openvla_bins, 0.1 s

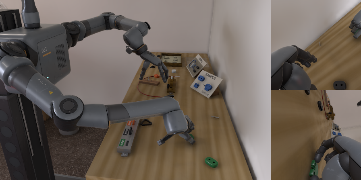R 230 194 1004, 61 64 46, -10 -52 85, 15, tips 17 24 108, 26 67 109, 6 44 67, -13 40 60. L 86 -56 1174, 2 91 40, -98 -7 21, 96, tips 17 13 122, 29 -106 123, 6 -107 125, -18 -107 121. Base. Camera 592, -2 -91 -40

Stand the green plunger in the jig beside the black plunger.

125 121 124 127 127 133 30 128 128 128 128 129 128 128 128 128 128 129 128 128 128 128 128 128 128 255 128 128 128 128 128 128 128 128 128 128 128 128 128 128 128
